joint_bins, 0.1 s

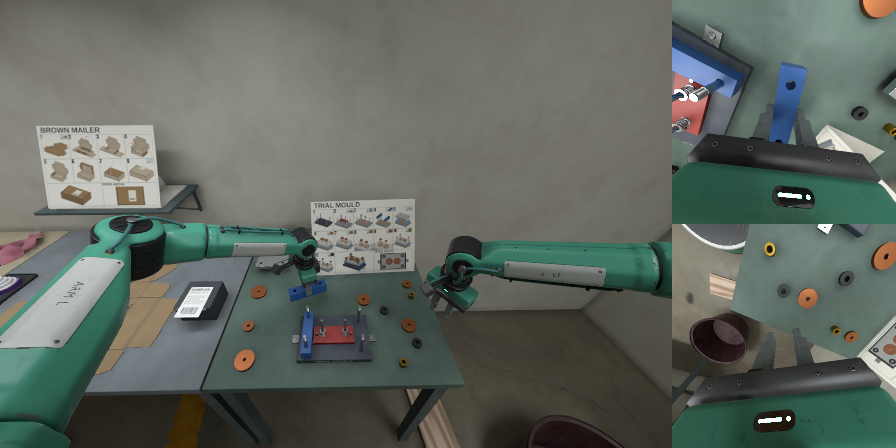R joints 100 57 -119 116 -95 69 -67, 502 -294 157, 0 -1 -100, 81 58 0, 26. L joints 87 20 -113 80 90 -66 -10, 643 93 79, 0 1 -100, 94 34 1, 30. Torso joints 713. Base. Camera 145 -2 720, 81 -1 -59, -1 -100 0

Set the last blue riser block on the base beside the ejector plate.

127 128 128 128 127 127 128 60 135 129 130 133 132 123 134 46 129 128 128 128
